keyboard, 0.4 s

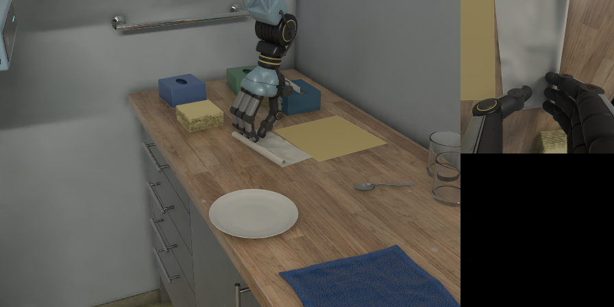R 56 611 1351, -19 98 -11, -82 -22 -53, 21, tips 0 -21 175, 30 22 178, 0 23 178, -30 22 178. Camera 638, -1 45 89, 100 2 0

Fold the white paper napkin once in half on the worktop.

> a8 r1 s5 i2 l3 z39 thumb 0 -16 -1 index 0 7 0 middle 0 7 0 ring 0 7 0
